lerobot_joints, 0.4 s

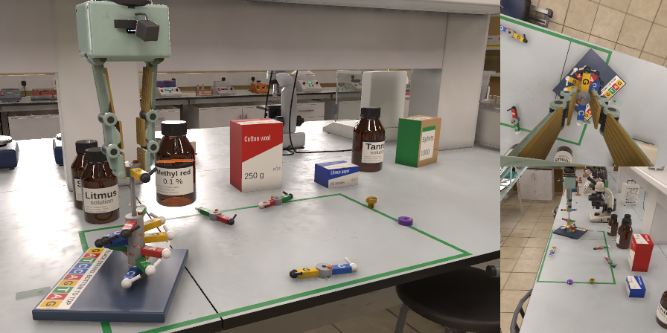R joints 24 55 55 0 70 -123, 960 -410 1124, 0 0 -100, 99 15 0, 29. Torso joints 219. Base. Camera 1090 321 1296, -41 -88 -24, -91 42 1
{"j1.pos": 23.8, "j2.pos": 55.2, "j3.pos": 54.6, "j4.pos": 0.0, "j5.pos": 70.2, "j6.pos": -122.6, "grip.pos": 16, "t1.pos": 218.5, "forward.pos": 0.0, "left.pos": 0.0, "turn_left.pos": 0.0}

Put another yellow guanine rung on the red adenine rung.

{"j1.pos": 23.8, "j2.pos": 55.4, "j3.pos": 54.9, "j4.pos": 0.1, "j5.pos": 69.8, "j6.pos": -122.7, "grip.pos": 0, "t1.pos": 218.5, "forward.pos": -0.1, "left.pos": 0.1, "turn_left.pos": 0.0}
